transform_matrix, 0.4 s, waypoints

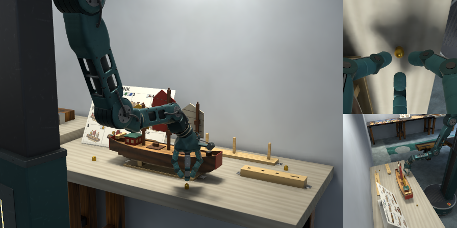R 513 -11 794, 0 0 -100, -94 34 0, 27, tips 0 -22 152, 19 11 153, -19 11 153. Base. Camera -655 -932 1377, 74 63 -24, 65 -76 0
matrix: -0.338 -0.941 -0.003 0.513 -0.941 0.338 -0.005 -0.011 0.006 0.002 -1.000 0.794; gripper: 0.027; thumb: 0.000 -0.022 0.152; index: 0.019 0.011 0.153; middle: -0.019 0.011 0.153
base: 0.000 0.000 0.000

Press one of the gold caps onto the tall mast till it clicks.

matrix: -0.331 -0.944 0.005 0.513 -0.944 0.331 -0.003 -0.010 0.002 -0.006 -1.000 0.762; gripper: 0.026
